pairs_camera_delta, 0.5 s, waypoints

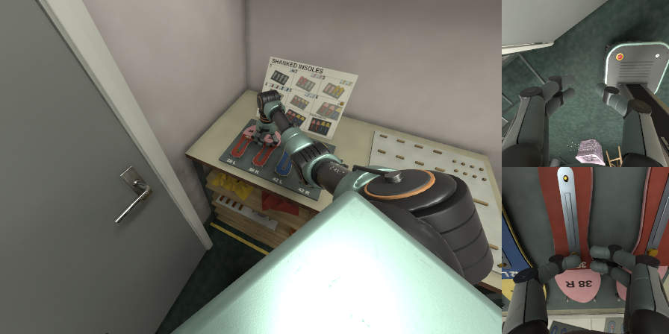R 65 -104 893, 0 61 79, -89 -36 28, 12, tips 0 -15 129, 12 14 131, -12 14 131. L -326 549 508, -9 68 72, 86 -31 40, 30, tips 0 24 145, 12 -23 147, -12 -23 147. Base. Head -36 52. Camera 1512, 0 -61 -79

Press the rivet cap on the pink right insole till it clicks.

R: position x=+0 y=+3 z=+3 rotation rx=-0.4 ry=-0.3 rz=+0.3 grip=+1 thumb thumb_x=+0 thumb_y=-1 thumb_z=+1 index index_x=+0 index_y=+0 index_z=+0 middle middle_x=+0 middle_y=+0 middle_z=+0 | L: position x=+0 y=+0 z=+0 grip=+1 thumb thumb_x=+0 thumb_y=+0 thumb_z=+0 index index_x=+0 index_y=+0 index_z=+0 middle middle_x=+0 middle_y=+0 middle_z=+0 | base forward=+0 left=+0 turn_left=+0.0
